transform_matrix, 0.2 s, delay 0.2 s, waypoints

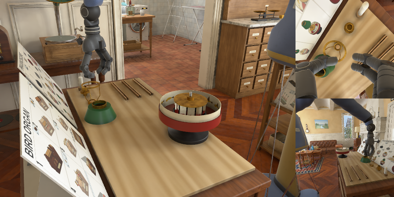R 942 -302 135, -1 0 -100, -76 -65 1, 36, tips 0 -30 159, 15 29 160, -15 28 160. Camera 1069 731 493, -30 -86 -42, -94 33 0
matrix: 0.647 -0.762 -0.009 0.942 -0.762 -0.647 0.003 -0.302 -0.008 0.005 -1.000 0.135; gripper: 0.036; thumb: 0.000 -0.030 0.159; index: 0.015 0.029 0.160; middle: -0.015 0.028 0.160

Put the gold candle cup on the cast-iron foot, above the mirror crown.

matrix: 0.724 -0.690 0.007 0.991 -0.690 -0.724 0.002 -0.374 0.004 -0.006 -1.000 0.111
